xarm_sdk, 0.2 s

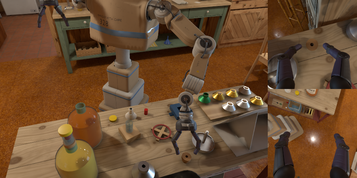R 303 -260 1184, 32 29 -90, 83 -54 12, 126, tips 0 -74 146, 0 74 147. L 483 604 816, 55 31 -78, 49 -87 0, 62, tips 0 39 146, 0 -39 147. Base. Camera 1010 607 1549, -69 -36 -63, -46 89 1
right.set_servo_cartesian([302.7, -260.1, 1184.0, 172.3, -24.6, 60.1])
right.set_gripper_position(850)
right.move_thumb(0.0, -74.4, 146.1)
right.move_index(0.0, 73.6, 146.7)
left.set_servo_cartesian([483.1, 604.1, 815.7, 179.8, -38.9, 29.5])
left.set_gripper_position(420)
left.move_thumb(0.0, 39.5, 146.2)
left.move_index(0.0, -39.5, 146.9)
base.move(0.0, 0.0, 0.0)

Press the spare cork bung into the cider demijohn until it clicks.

right.set_servo_cartesian([302.8, -260.0, 1183.9, 172.2, -24.6, 60.1])
left.set_servo_cartesian([488.6, 607.2, 798.7, 179.8, -39.0, 29.5])
left.set_gripper_position(367)
left.move_thumb(0.0, 34.4, 146.2)
left.move_index(0.0, -34.5, 146.9)
